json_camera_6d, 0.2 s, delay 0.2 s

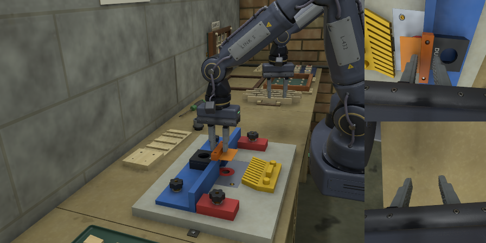R 367 -104 1267, 7 94 35, -99 1 16, 46. L 105 70 928, 6 94 35, -91 -9 40, 26. Base. Camera 503, -6 -93 -35
{"right": {"position": [0.367, -0.104, 1.267], "rotation": [-0.144, 0.352, -0.925, -0.987, 0.012, 0.158], "gripper": 0.046}, "left": {"position": [0.105, 0.070, 0.928], "rotation": [-0.403, 0.341, -0.849, -0.913, -0.086, 0.398], "gripper": 0.026}, "base": [0.000, 0.000, 0.000]}

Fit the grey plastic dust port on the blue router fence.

{"right": {"position": [0.367, -0.104, 1.267], "rotation": [-0.144, 0.351, -0.925, -0.987, 0.012, 0.158], "gripper": 0.046}, "left": {"position": [0.097, 0.035, 0.965], "rotation": [-0.306, 0.349, -0.886, -0.950, -0.050, 0.309], "gripper": 0.054}, "base": [0.000, 0.000, 0.000]}
